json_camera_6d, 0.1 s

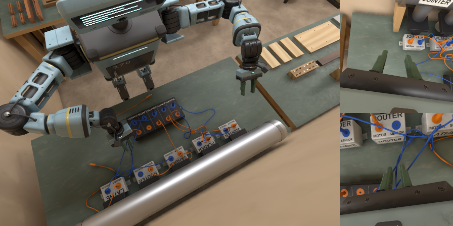R -204 170 835, 26 70 66, -83 51 -23, 19. L 396 -109 851, 16 85 50, -96 26 -12, 44. Base. Camera 935, 2 -39 -92
{"right": {"position": [-0.204, 0.170, 0.835], "rotation": [0.499, 0.489, -0.715, -0.827, 0.514, -0.226], "gripper": 0.019}, "left": {"position": [0.396, -0.109, 0.851], "rotation": [0.232, 0.460, -0.857, -0.959, 0.256, -0.122], "gripper": 0.044}, "base": [0.000, 0.000, 0.000]}

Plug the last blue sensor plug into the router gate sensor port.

{"right": {"position": [-0.204, 0.173, 0.841], "rotation": [0.499, 0.488, -0.717, -0.827, 0.515, -0.226], "gripper": 0.019}, "left": {"position": [0.396, -0.109, 0.851], "rotation": [0.232, 0.460, -0.857, -0.959, 0.256, -0.122], "gripper": 0.044}, "base": [0.000, 0.000, 0.000]}
